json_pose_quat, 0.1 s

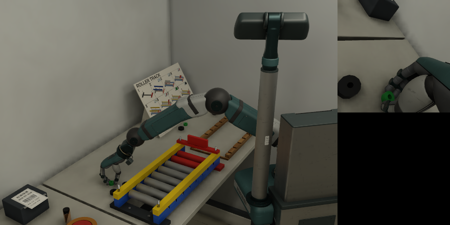R 279 679 16, 0 0 -100, 33 94 0, 14, tips 15 32 124, 24 62 126, 6 61 126. Base. Camera -1142 654 955, 90 -14 -41, -17 -99 -2
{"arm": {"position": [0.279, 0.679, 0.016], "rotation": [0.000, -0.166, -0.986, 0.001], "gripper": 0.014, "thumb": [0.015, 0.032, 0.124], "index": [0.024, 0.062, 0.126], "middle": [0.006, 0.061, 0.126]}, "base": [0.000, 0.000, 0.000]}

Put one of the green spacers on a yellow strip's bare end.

{"arm": {"position": [0.278, 0.678, 0.026], "gripper": 0.000, "thumb": [0.017, 0.046, 0.120], "index": [0.023, 0.053, 0.123], "middle": [0.006, 0.054, 0.122]}}
